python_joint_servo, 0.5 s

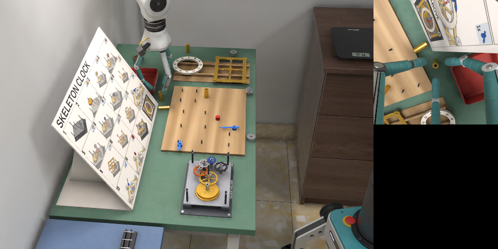R joints 97 42 -102 59 -83 82 -96, 682 -305 54, 0 0 -100, 38 -93 0, 40, tips 0 -26 199, 23 13 199, -23 13 200. Torso joints 303. Base. Camera 770 931 946, -10 -76 -65, -99 15 -2
arm.servo_j([1.685, 0.725, -1.786, 1.025, -1.452, 1.429, -1.669])
arm.gripper.move(0.040)
arm.move_thumb(0.000, -0.026, 0.199)
arm.move_index(0.023, 0.013, 0.199)
arm.move_middle(-0.023, 0.013, 0.200)
torso.move(0.303)
base.move(0.000, 0.000, 0.000)

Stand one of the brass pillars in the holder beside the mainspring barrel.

arm.servo_j([1.669, 0.724, -1.807, 1.025, -1.448, 1.395, -1.669])
arm.gripper.move(0.029)
arm.move_thumb(0.000, -0.020, 0.199)
arm.move_index(0.019, 0.011, 0.199)
arm.move_middle(-0.018, 0.010, 0.200)
